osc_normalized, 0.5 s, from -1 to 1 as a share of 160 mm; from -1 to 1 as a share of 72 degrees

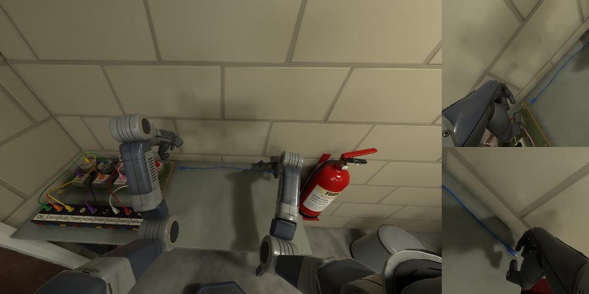R 578 -320 26, -1 -14 -99, 99 -12 1, 10, tips 17 28 106, 18 63 107, 6 43 73, -10 41 66, -21 39 59. L 551 160 223, 8 12 -99, -96 28 -4, 10, tips 17 -29 106, 18 -65 108, 6 -43 74, -10 -41 66, -22 -39 60. Base. Camera 118 -7 625, 75 -6 -66, -8 -100 0

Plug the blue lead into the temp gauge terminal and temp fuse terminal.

[0.026, -0.020, -0.008, -0.001, -0.015, 0.004, 0.79, 0.000, 0.010, 0.000, -0.005, 0.014, 0.009, 0.000, 0.000, 0.007, 0.001, 0.003, 0.006, 0.000, 0.000, 0.006, 0.000, 0.000, 0.000, 0.000, 0.000, 0.000, 0.80, 0.000, 0.000, 0.000, 0.000, 0.000, 0.000, 0.000, 0.000, 0.000, 0.000, 0.000, 0.000, 0.000, 0.000, 0.000, 0.000, 0.000, 0.000]
